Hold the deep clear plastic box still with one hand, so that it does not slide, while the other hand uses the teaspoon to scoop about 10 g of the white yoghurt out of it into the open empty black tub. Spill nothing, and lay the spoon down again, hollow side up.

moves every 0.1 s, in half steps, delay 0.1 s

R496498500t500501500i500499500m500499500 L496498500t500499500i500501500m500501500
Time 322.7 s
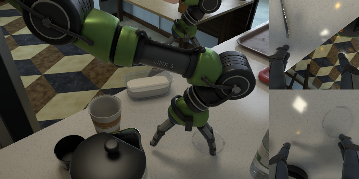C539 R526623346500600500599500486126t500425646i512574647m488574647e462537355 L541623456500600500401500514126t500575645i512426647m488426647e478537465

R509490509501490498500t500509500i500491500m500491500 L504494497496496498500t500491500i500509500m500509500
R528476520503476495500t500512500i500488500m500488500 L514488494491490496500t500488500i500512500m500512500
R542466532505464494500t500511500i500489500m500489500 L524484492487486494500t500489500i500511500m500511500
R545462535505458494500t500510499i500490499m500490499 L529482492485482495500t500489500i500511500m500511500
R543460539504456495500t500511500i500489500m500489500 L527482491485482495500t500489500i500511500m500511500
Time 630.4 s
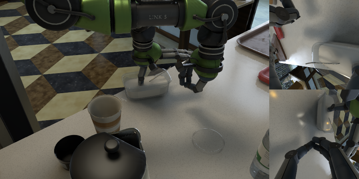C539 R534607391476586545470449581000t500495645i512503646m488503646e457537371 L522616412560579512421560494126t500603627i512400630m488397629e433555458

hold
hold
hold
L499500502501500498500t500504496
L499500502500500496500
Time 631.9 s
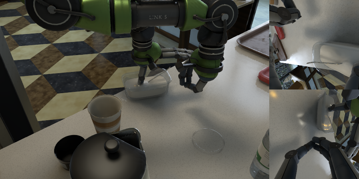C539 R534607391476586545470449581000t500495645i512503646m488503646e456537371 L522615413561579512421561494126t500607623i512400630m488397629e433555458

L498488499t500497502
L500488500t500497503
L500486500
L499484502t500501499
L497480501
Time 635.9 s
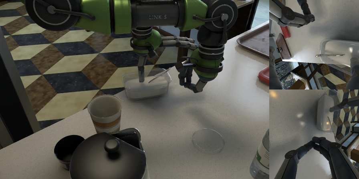C539 R534607391476586545470449581000t500495645i512503646m488503646e456537371 L522605413561578512422562494126t500600629i512400630m488397629e432555459

hold
hold
hold
hold
hold
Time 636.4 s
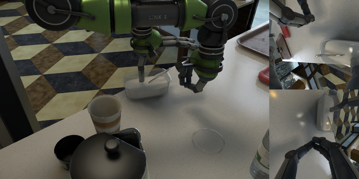C539 R534607391476586545470449581000t500495645i512503646m488503646e456537371 L522605413561578512422562494126t500600629i512400630m488397629e432555459

hold
hold
hold
hold
hold
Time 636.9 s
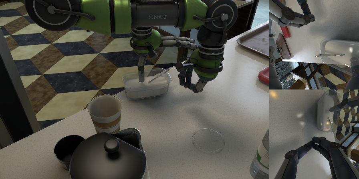C539 R534607391476586545470449581000t500495645i512503646m488503646e456537371 L522605413561578512422562494126t500600629i512400630m488397629e432555459

hold
hold
hold
hold
hold
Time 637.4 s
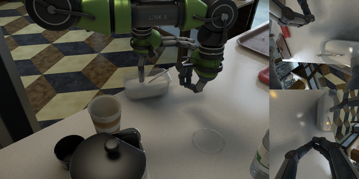C539 R534607391476586545470449581000t500495645i512503646m488503646e456537371 L522605413561578512422562494126t500600629i512400630m488397629e432555459

hold
hold
hold
hold
hold
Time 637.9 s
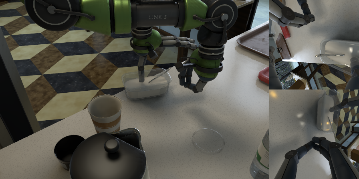C539 R534607391476586545470449581000t500495645i512503646m488503646e456537371 L522605413561578512422562494126t500600629i512400630m488397629e432555459

hold
hold
hold
hold
hold
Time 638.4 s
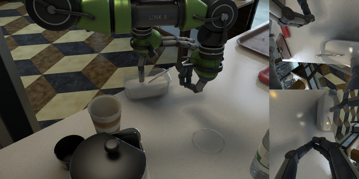C539 R534607391476586545470449581000t500495645i512503646m488503646e456537371 L522605413561578512422562494126t500600629i512400630m488397629e432555459

hold
hold
hold
hold
hold
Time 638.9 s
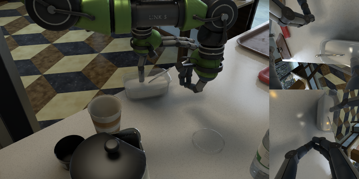C539 R534607391476586545470449581000t500495645i512503646m488503646e456537371 L522605413561578512422562494126t500600629i512400630m488397629e432555459

hold
hold
hold
hold
hold
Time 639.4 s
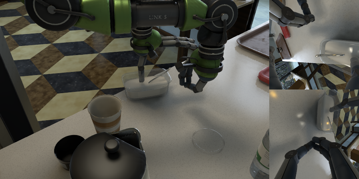C539 R534607391476586545470449581000t500495645i512503646m488503646e456537371 L522605413561578512422562494126t500600629i512400630m488397629e432555459

hold
hold
hold
hold
hold
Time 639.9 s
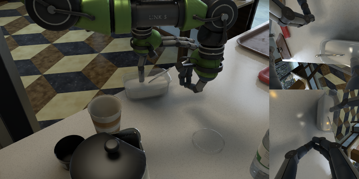C539 R534607391476586545470449581000t500495645i512503646m488503646e456537371 L522605413561578512422562494126t500600629i512400630m488397629e432555459

hold
hold
hold
hold
hold
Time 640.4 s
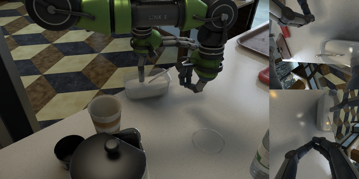C539 R534607391476586545470449581000t500495645i512503646m488503646e456537371 L522605413561578512422562494126t500600629i512400630m488397629e432555459

hold
hold
hold
hold
hold
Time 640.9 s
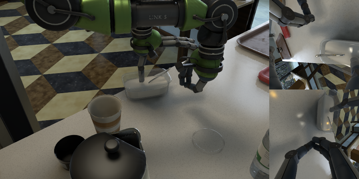C539 R534607391476586545470449581000t500495645i512503646m488503646e456537371 L522605413561578512422562494126t500600629i512400630m488397629e432555459

hold
hold
hold
hold
hold
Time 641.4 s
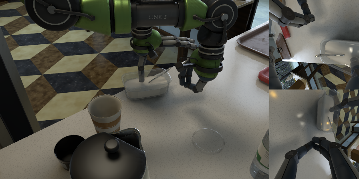C539 R534607391476586545470449581000t500495645i512503646m488503646e456537371 L522605413561578512422562494126t500600629i512400630m488397629e432555459

hold
hold
hold
hold
hold
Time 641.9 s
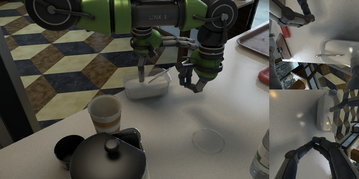C539 R534607391476586545470449581000t500495645i512503646m488503646e456537371 L522605413561578512422562494126t500600629i512400630m488397629e432555459

hold
hold
hold
hold
hold
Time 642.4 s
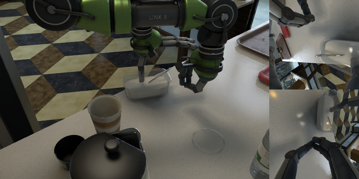C539 R534607391476586545470449581000t500495645i512503646m488503646e456537371 L522605413561578512422562494126t500600629i512400630m488397629e432555459

hold
hold
hold
hold
hold
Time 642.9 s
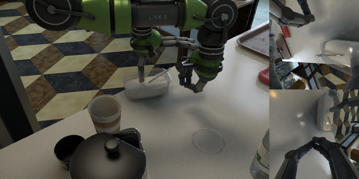C539 R534607391476586545470449581000t500495645i512503646m488503646e456537371 L522605413561578512422562494126t500600629i512400630m488397629e432555459

hold
hold
hold
hold
hold
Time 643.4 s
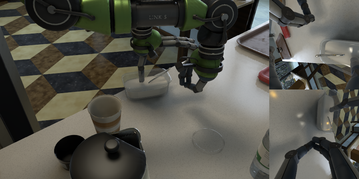C539 R534607391476586545470449581000t500495645i512503646m488503646e456537371 L522605413561578512422562494126t500600629i512400630m488397629e432555459

hold
hold
hold
hold
hold
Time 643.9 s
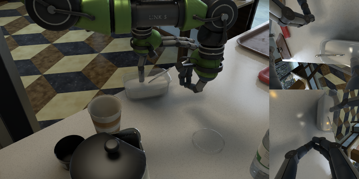C539 R534607391476586545470449581000t500495645i512503646m488503646e456537371 L522605413561578512422562494126t500600629i512400630m488397629e432555459

hold
hold
hold
hold
hold
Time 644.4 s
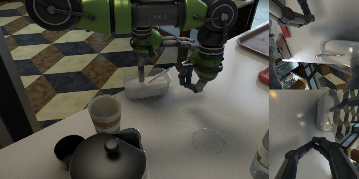C539 R534607391476586545470449581000t500495645i512503646m488503646e456537371 L522605413561578512422562494126t500600629i512400630m488397629e432555459

hold
hold
hold
hold
hold
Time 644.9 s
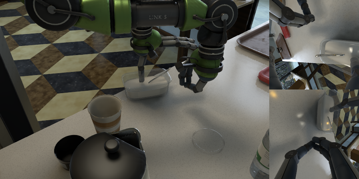C539 R534607391476586545470449581000t500495645i512503646m488503646e456537371 L522605413561578512422562494126t500600629i512400630m488397629e432555459

hold
hold
hold
hold
hold
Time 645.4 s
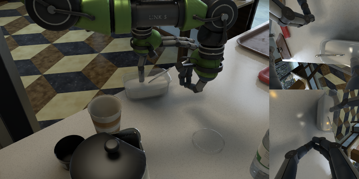C539 R534607391476586545470449581000t500495645i512503646m488503646e456537371 L522605413561578512422562494126t500600629i512400630m488397629e432555459

hold
hold
hold
hold
hold
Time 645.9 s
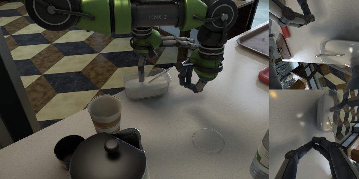C539 R534607391476586545470449581000t500495645i512503646m488503646e456537371 L522605413561578512422562494126t500600629i512400630m488397629e432555459

hold
hold
L496496509496486507500
L490494520491474513500
L487492527487466518500
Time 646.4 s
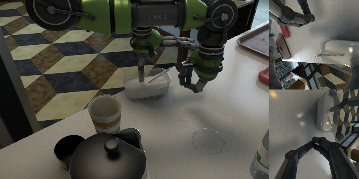C539 R534607391476586545470449581000t500495645i512503646m488503646e456537371 L522605413560579513421561492126t500600629i512400630m488397629e433555458

L482494527487464518500
L481496526487462518500
L479498525487462518500
L475502523487462518500
L474506521488462516500
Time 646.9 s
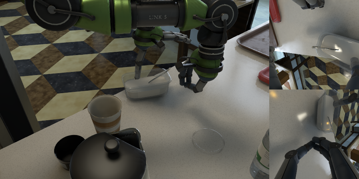C539 R534607391476586545470449581000t500495645i512503646m488503646e456537371 L518604419544588519420548464126t500600629i512400630m488397629e434555460

L472506520489462517500
L471506519489462517500
L469506518488462516500
L467508517488464514500
L476506513493476510500
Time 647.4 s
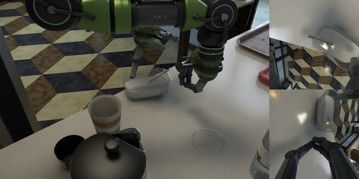C539 R534607391476586545470449581000t500495645i512503646m488503646e456537371 L512606423525594521429533438126t500600629i512400630m488397629e434556462

L487502505497488505500
hold
hold
hold
hold
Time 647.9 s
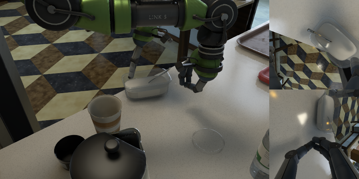C539 R534607391476586545470449581000t500495645i512503646m488503646e456537371 L509607425518596521435528429126t500600629i512400630m488397629e432556464

hold
hold
Lt500502499i500498499m500501501
Lt500496504i500504504m500507506
Lt500486511i500515511m500517512
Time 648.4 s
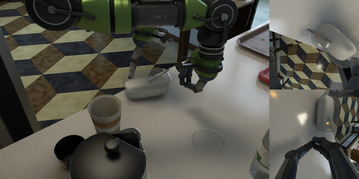C539 R534607391476586545470449581000t500495645i512503646m488503646e456537371 L509607425519596521435528429126t500601629i512400630m488398629e432556464

Lt500477515i500524515m500524515
Lt500479513i500523513m500523513
Lt500486508
hold
hold
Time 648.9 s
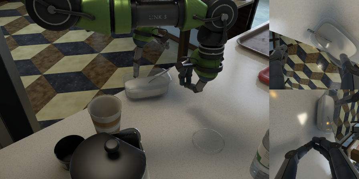C539 R534607391476586545470449581000t500495645i512503646m488503646e456537371 L509607425519596521435528429126t500578644i512423645m488423645e432556464

hold
hold
hold
hold
hold
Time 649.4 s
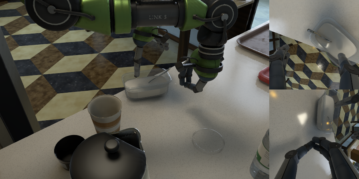C539 R534607391476586545470449581000t500495645i512503646m488503646e456537371 L509607425519596521435528429126t500575646i512426646m488426646e432556464

hold
L493498505497488501500t500498500i500503500m500502500
L488500510494478504500t500490500i500511500m500510500
L483500512493470505500t500488500i500513500m500512500
L480502510490468506500t500489500i500512500m500511500
